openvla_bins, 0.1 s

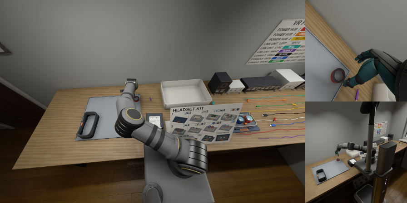R -148 -82 845, 0 58 82, -11 -81 57, 67, tips 12 0 105, 18 79 106, 3 80 105. Base. Head -5 55. Camera 1543, 0 -57 -82

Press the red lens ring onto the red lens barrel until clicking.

128 134 136 128 128 128 212 128 128 128 128 128 128 128 128 128 128 128 128 128 128
